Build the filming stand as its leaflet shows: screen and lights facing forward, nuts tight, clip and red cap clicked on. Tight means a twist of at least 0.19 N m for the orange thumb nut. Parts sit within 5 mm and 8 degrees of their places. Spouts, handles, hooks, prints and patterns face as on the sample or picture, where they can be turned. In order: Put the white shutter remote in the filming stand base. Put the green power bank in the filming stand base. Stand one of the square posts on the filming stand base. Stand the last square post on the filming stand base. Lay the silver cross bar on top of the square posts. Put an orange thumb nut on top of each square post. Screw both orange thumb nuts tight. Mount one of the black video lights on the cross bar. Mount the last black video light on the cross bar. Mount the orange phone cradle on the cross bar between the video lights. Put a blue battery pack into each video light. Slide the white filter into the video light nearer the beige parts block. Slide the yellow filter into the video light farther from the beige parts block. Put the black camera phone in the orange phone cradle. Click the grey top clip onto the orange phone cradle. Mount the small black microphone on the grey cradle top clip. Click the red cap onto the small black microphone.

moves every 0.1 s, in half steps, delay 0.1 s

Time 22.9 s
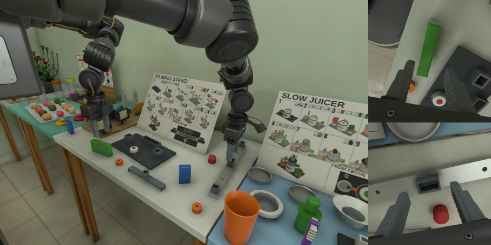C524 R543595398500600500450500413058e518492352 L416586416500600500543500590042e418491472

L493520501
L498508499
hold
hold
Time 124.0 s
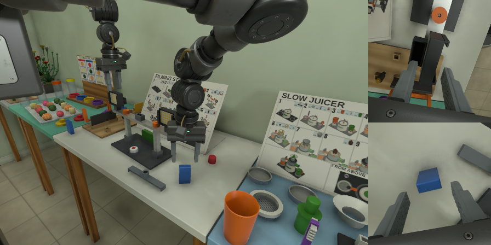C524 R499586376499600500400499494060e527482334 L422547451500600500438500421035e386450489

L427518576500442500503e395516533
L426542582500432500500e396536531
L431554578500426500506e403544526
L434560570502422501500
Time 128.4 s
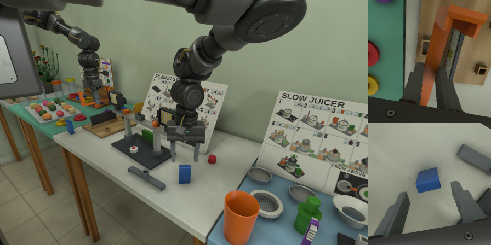C524 R499586376499600500400499494060e527482334 L384575488501600500572500430018e331475497

L546406460499542502500
L551420456499542502500
L552430452500542500500e563450504
L556440449500542500500e573440500
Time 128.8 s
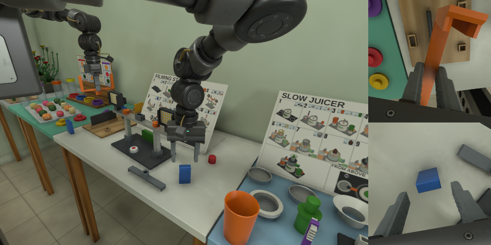C524 R499586376499600500400499494060e527482334 L392556481500600500550500413018e338466498

L558448446500542500500e583434494
L560456445499542502500
L561462443500542500500
L564470442498540499500
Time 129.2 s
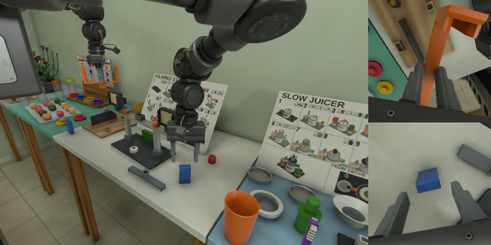C524 R499586376499600500400499494060e527482334 L403546470500600501524500403018e353454497

L565476440498542499500
L567480441500542500500
L567484439500542500500e595476473
L571490437500540500500e598480468
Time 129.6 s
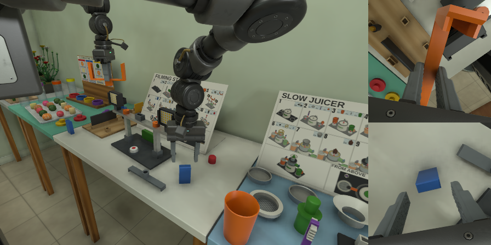C524 R499586376499600500400499494060e527482334 L415541459500600500496500400018e370449494

L572496435500540500500e598486463
L574502431500542500500e601496458
L576508430498542499500e599502453
L580516428498540499500e602508447
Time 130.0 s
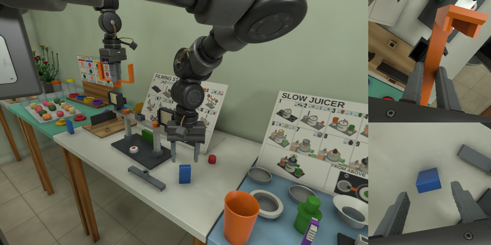C524 R499586376499600500400499494060e527482334 L429540447500600501469500405018e390446487

L583524425498538499500
L582536424501536498500
L577548429501532498500
L561556443501524498500
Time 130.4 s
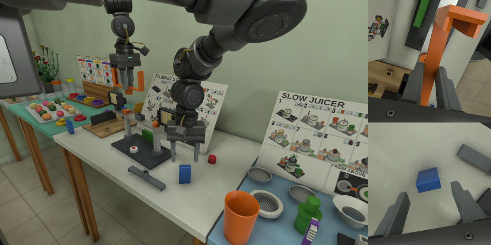C524 R499586376499600500400499494060e527482334 L444544433500600500445500416018e410449476

L543558461498516499500
L523548480
L510536494
L500520500501500498500
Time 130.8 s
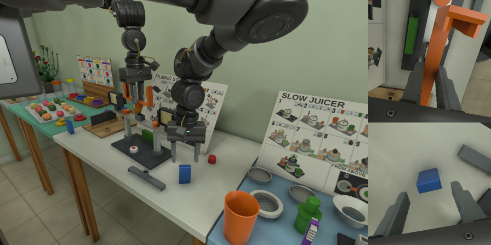C524 R499586376499600500400499494060e527482334 L454555424500600500435499424018e421458468

hold
hold
hold
L500500500
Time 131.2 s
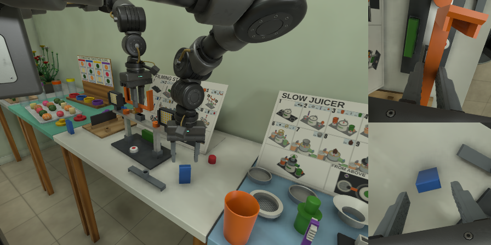C524 R499586376499600500400499494060e527482334 L454558423500600500435500424018e422460467

L500504500
L500510500
L500514500
L502516501
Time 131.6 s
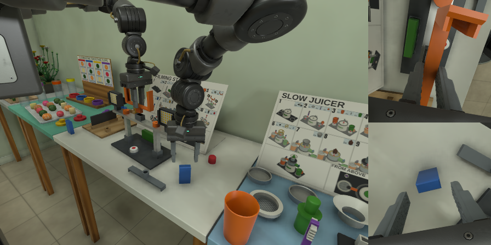C524 R499586376499600500400499494060e527482334 L454559424500600500435500424018e422461467

L500516500
L500518500
L500522500
L500528500
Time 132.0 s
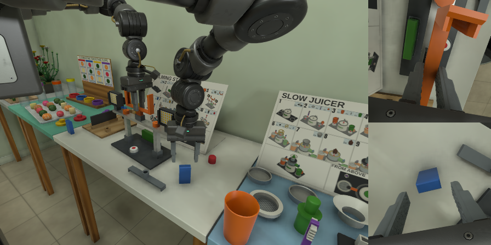C524 R499586376499600500400499494060e527482334 L454562424500600500435500424018e423464467

L500524500
hold
hold
hold
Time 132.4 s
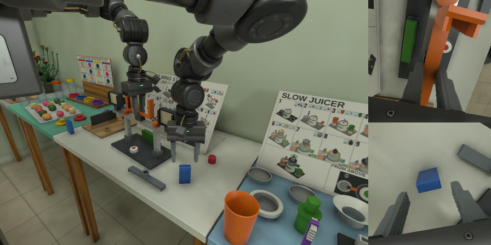C524 R499586376499600500400499494060e527482334 L454566424500600500435500424018e423467467

hold
hold
L500502500499498502515
hold
L500502500500500500500
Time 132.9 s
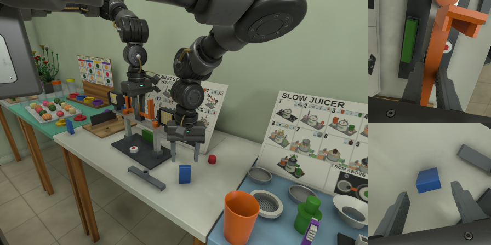C524 R499586376499600500400499494060e527482334 L454566424500600500436500423018e423467467

hold
hold
hold
L498486499
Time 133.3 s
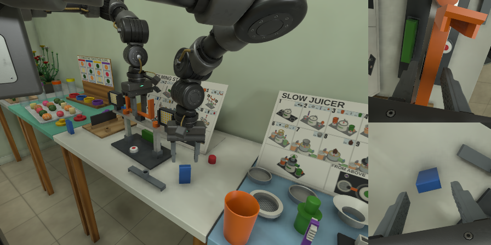C524 R499586376499600500400499494060e527482334 L454566424500600500436500424033e423467467

L498466499e496466498
L494438504500498500500
L481414511499494502500
L460404523498484504500
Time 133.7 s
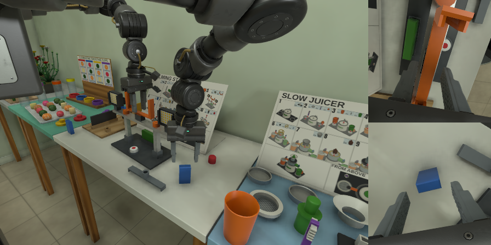C524 R499586376499600500400499494060e527482334 L454560424500600500436500423033e422462467

L434414539496474503500
L415438552496466505505
L401460561495458506500
L396482563493454510513e394488566
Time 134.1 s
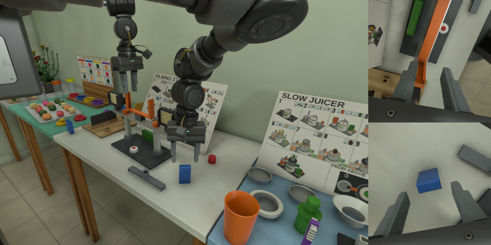C524 R499586376499600500400499494060e527482334 L443544430499600498448498415033e410450476

L394498562495450511500
L393512559495448511508
L394522557497444512500
L393530555496444513506
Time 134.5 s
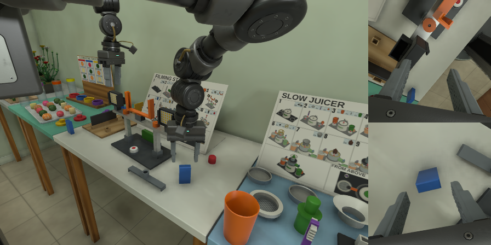C524 R499586376499600500400499494060e527482334 L423542442494600493479492403054e389450488

L391538549497442514500e388534539
L392544543497442514500e390538529
L395548538499442515500e390542524
L395554533499444515500e392548516
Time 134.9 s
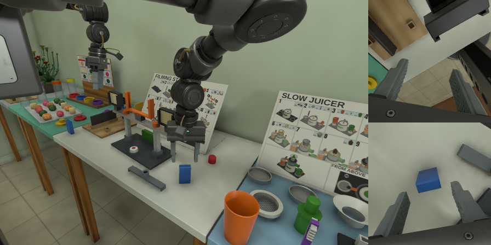C524 R499586376499600500400499494060e527482334 L402549452490599487518489402060e367457496

L393558528498446517500
L396562522499450515500
L398566517501454516500
L401572512502458514500
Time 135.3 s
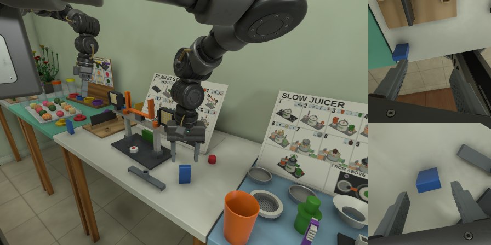C524 R499586376499600500400499494060e527482334 L382560458485597482553492415060e345467499

L408576506502464514500
L420576503502472510500
L437574501501482507500e451548487
L458564499501488503500e470546488
